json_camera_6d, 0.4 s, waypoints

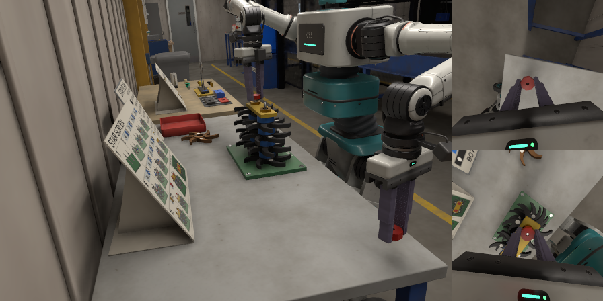R 101 -188 1227, 8 94 34, 79 -27 55, 34. L 327 158 696, 8 93 35, -86 24 -46, 34. Base. Camera 1272, -8 -93 -35
{"right": {"position": [0.101, -0.188, 1.227], "rotation": [-0.611, -0.229, 0.758, 0.788, -0.269, 0.554], "gripper": 0.034}, "left": {"position": [0.327, 0.158, 0.696], "rotation": [0.511, 0.265, -0.818, -0.856, 0.241, -0.457], "gripper": 0.034}, "base": [0.000, 0.000, 0.000]}

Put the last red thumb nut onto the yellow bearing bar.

{"right": {"position": [0.101, -0.188, 1.227], "rotation": [-0.747, -0.175, 0.642, 0.661, -0.309, 0.684], "gripper": 0.047}, "left": {"position": [0.327, 0.157, 0.696], "rotation": [0.511, 0.264, -0.818, -0.856, 0.241, -0.457], "gripper": 0.000}, "base": [0.000, 0.000, 0.000]}
